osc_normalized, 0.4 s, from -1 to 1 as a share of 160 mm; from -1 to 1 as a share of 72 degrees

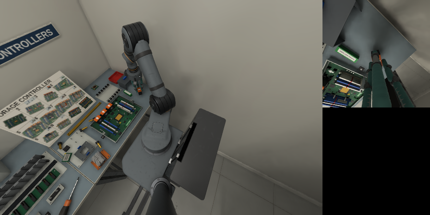R 425 -316 52, -1 0 -100, -17 -99 0, 36. Base. Camera -27 110 751, 25 -44 -86, -87 -49 0

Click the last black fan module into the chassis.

[0.137, 0.225, 0.309, -0.003, -0.004, -0.136, 0.57, 0.000, 0.000, 0.000]
